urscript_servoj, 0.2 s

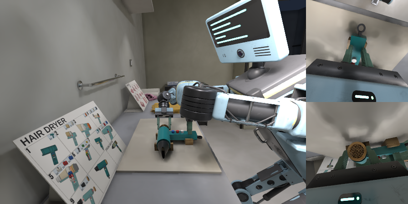R joints 114 39 -81 87 -63 65 -58, 570 -90 62, -7 68 -73, -99 -12 -2, 54. L joints 135 11 -95 104 -81 85 -81, 426 -21 79, 0 0 -100, -12 99 0, 26. Torso joints 296. Base. Camera 441 748 424, 21 -95 -23, -98 -21 -5
servoj([1.9897, 0.6815, -1.4183, 1.5211, -1.1020, 1.1260, -1.0061]) # right
rq_move(129) # right
servoj([2.3480, 0.1914, -1.6504, 1.8163, -1.4069, 1.4845, -1.4073]) # left
rq_move(195) # left
set_torso([0.296])
set_base([0.000, 0.000, 0.0000])

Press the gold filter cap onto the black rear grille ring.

servoj([1.9895, 0.6793, -1.4178, 1.5158, -1.1006, 1.1283, -1.0091]) # right
rq_move(153) # right
servoj([2.3365, 0.1900, -1.6612, 1.8150, -1.4162, 1.4756, -1.4059]) # left
set_base([0.000, 0.000, -0.0002])
